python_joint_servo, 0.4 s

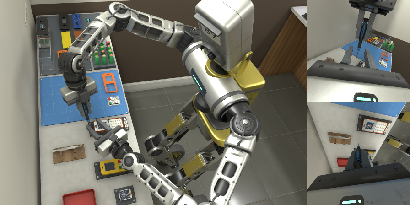R joints 107 22 -102 72 -60 83 -60, 506 -63 177, -11 24 -96, -95 -30 3, 16. L joints 66 45 -86 108 -163 -1 -127, 487 -18 146, 42 -90 -11, -90 -43 0, 34. Torso joints 349. Base. Camera 572 534 1006, -30 -54 -78, -93 34 12
right.servo_j([1.863, 0.387, -1.784, 1.263, -1.039, 1.448, -1.046])
right.gripper.move(0.016)
left.servo_j([1.153, 0.780, -1.496, 1.889, -2.847, -0.015, -2.217])
left.gripper.move(0.034)
torso.move(0.349)
base.move(0.000, 0.000, 0.000)

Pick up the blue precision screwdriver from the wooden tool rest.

right.servo_j([1.953, 0.373, -1.921, 1.350, -1.009, 1.379, -0.259])
right.gripper.move(0.000)
left.servo_j([1.805, 0.812, -2.072, 2.030, -2.147, 0.128, -2.522])
